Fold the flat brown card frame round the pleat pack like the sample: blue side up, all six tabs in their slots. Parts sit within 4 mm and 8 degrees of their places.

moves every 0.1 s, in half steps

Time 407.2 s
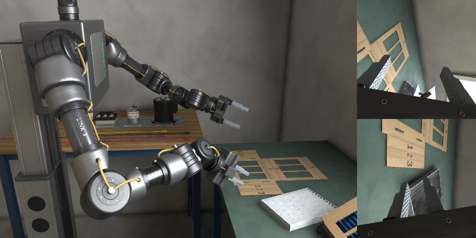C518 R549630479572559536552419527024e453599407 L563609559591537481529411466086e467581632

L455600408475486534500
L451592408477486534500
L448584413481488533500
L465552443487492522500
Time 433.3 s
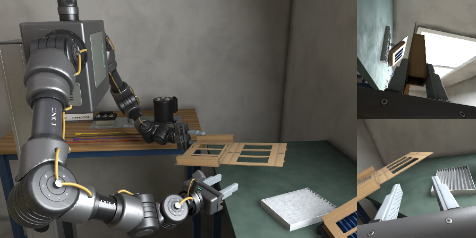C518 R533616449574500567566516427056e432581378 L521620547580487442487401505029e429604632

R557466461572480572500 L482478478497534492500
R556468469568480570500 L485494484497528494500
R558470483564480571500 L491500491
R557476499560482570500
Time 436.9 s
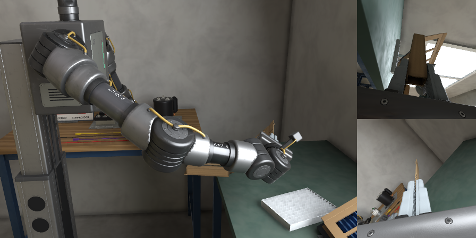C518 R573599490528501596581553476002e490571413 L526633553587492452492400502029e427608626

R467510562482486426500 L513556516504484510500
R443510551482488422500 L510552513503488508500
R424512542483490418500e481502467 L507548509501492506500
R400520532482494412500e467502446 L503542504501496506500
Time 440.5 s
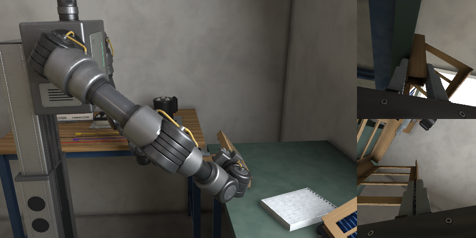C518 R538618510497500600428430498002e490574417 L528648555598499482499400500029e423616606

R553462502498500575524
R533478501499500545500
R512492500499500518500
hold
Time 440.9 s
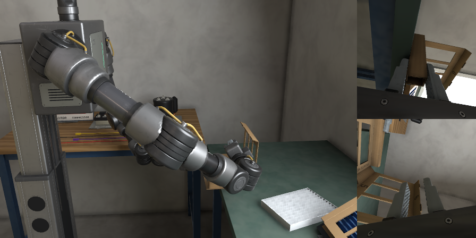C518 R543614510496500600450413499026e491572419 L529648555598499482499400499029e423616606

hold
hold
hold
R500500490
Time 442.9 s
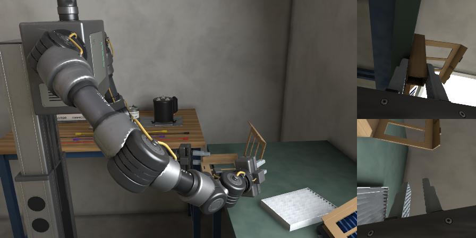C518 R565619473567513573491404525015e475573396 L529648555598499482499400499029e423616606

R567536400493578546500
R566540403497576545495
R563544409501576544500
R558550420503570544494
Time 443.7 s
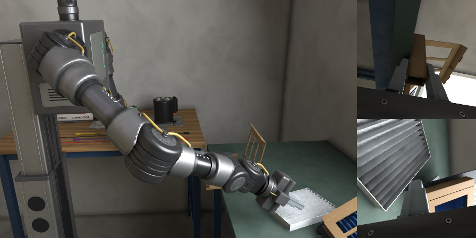C518 R586637448582556515555417510000e482571403 L529648556598499482499400499029e423616606

R515528508
R507510503
hold
hold
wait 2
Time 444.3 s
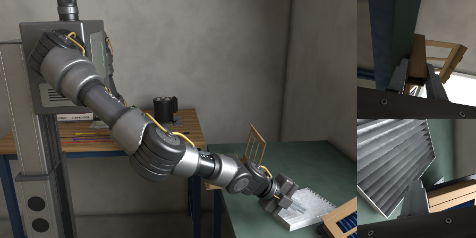C518 R588641449580558514557418511000e484573406 L529648556598499482499400499029e423616606

R500512500
R498524500
R498530500
R500522500
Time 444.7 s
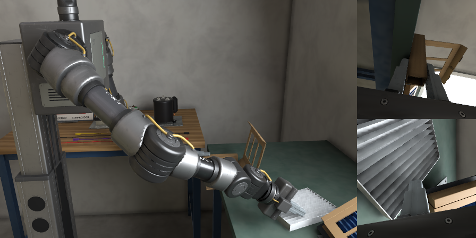C518 R587644449580558514557418511000e484575408 L529648556598499482499400499029e423616606

R502512502500502500500
R496508503
R482508503501500504500
R464508504
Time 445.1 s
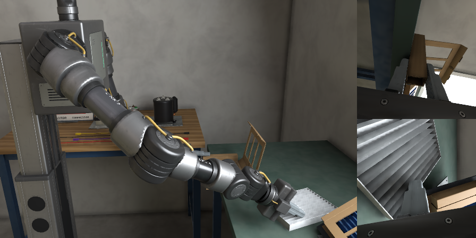C518 R587645449581557514556418510000e483575408 L528648556598499482499400499029e423616606

R446508504499500506500
R434508506499500506500
R426508508499500508500
R420508508497500509500
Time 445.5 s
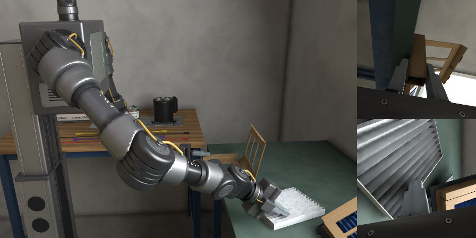C518 R574645451579560514559420510000e477575400 L528648556598499482499400499029e423616606

R416508509497500509500e472492462
R416508509497500509500
R416508509500500510500
R416508509500498510500
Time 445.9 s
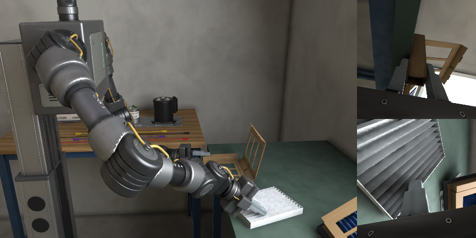C518 R557645453576564513563423511000e471574393 L528648556598499482499400499029e423616606

R422508508499498508500
R430508507497500509500
R440508507
R452508505499500506500
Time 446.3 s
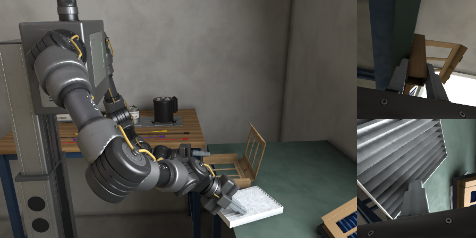C518 R543645454573567512566426511000e466574388 L528648556598499482499400499029e423616606

R470508503
hold
hold
hold
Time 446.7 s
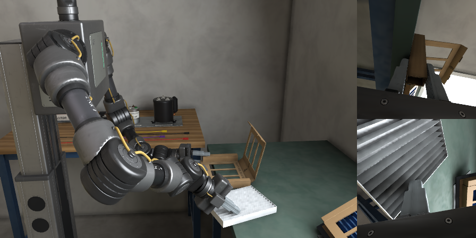C518 R540645454573568513567426511000e464574387 L528648556598499482499400499029e423616606

R490490498501500496500
R477476494502498488510
R457468484504496475509e441514475
R440476477507492465526e419530476
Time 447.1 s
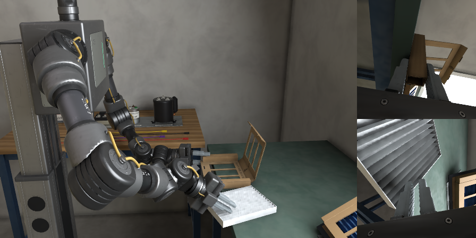C518 R536642453578561515560421511010e459575384 L529648556598499482499400499029e423616606

R435496472511488454500
R445516474512482448529
R465536483516474445500
R483548495518466445506
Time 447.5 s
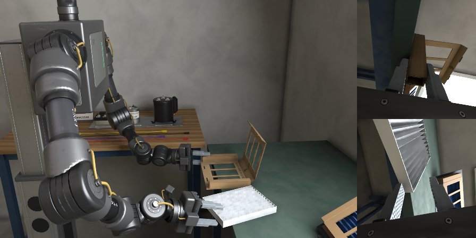C518 R524645448591526533525403508046e444583384 L528648556598499482499400499029e423616606

R507538505519462451500
R527522514518464461500
R539508516512476476500
R539504518504488489490
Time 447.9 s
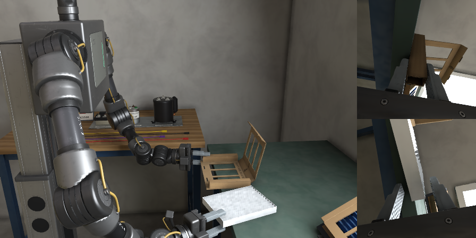C518 R530650451585500553500400500046e445595395 L528648556598499482499400499029e423616606

R530500511
hold
hold
R500502500500502502483
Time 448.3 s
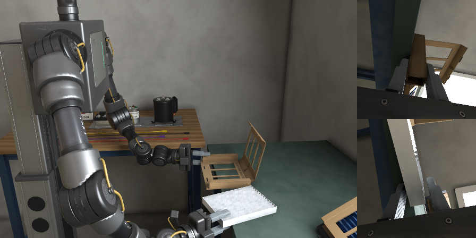C518 R532649452585500553499400500029e447596398 L528648556598499482499400499029e423616606

hold
R500500500500500500500
R500500500
R500500500
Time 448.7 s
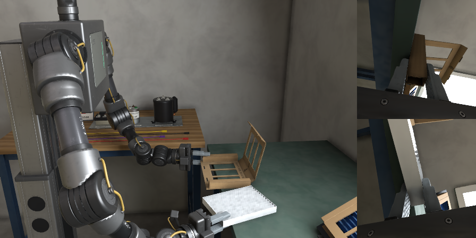C518 R532650452585500553500400500021e447596398 L528648556598499482499400499029e423616606

R500492500
R498480500
R498468500
R498464500502500502500e510472472
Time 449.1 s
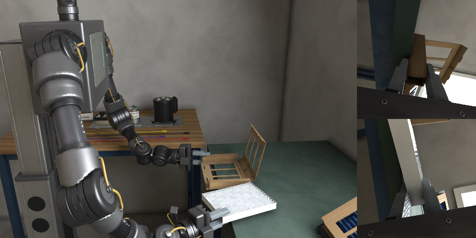C518 R532645452585500553500400500021e447593395 L529648556598499482499400499029e423616606

R498458500518500511500
R498456500538500524500
R496452501558500535500
R496448501569500542500
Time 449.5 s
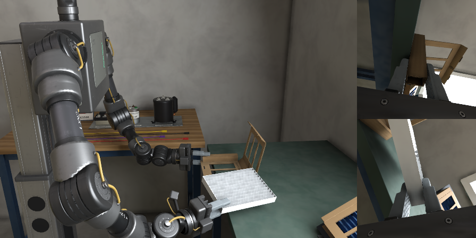C518 R531636452585500553518406471021e447587388 L529648556598499482499400499029e423616606

R494444501576500547500
R492442503581498550500
R487444508585498551500e487470472
R480446513585500551500e488474476
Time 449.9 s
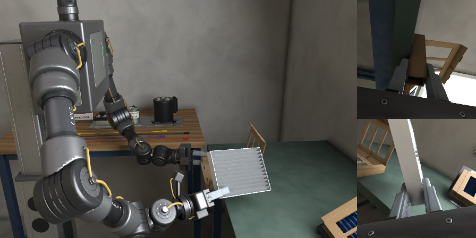C518 R529624453585500553545448428021e443581382 L529648556598499482499400499029e423616606

R469454521587500553500
R458466529588500555500
R453484538588496555500
R453498546590492557500
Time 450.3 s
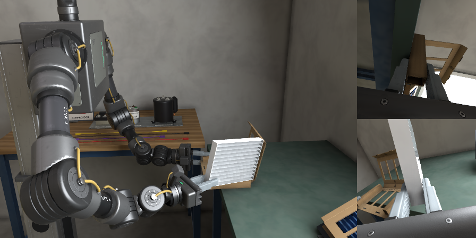C518 R520619459584500554553517417021e439580379 L529648556598499482499400499029e423616606

R460512557586486559500
R467518564582478560500e504516514
R478522568578472561500e517514516
R484526567575470563500e521516519
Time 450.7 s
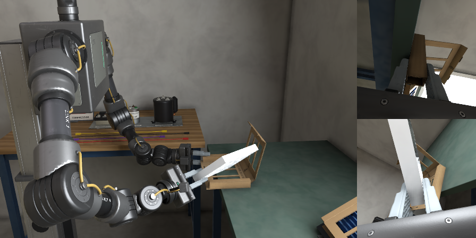C518 R514622472575500567542578453021e438583381 L529648556598499482499400499029e423616606

R490526566567468566500
R492528566561468565500
R496528565547468557500
R496528563533466545500
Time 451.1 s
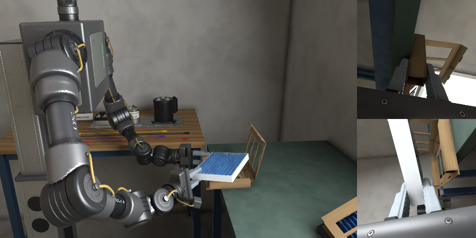C518 R513627484560500580512599491021e443587387 L529648556598499482499400499029e423616606

R499524561519466529500
R499524559506466513500
R502522554500468502500
R504522552498468500500
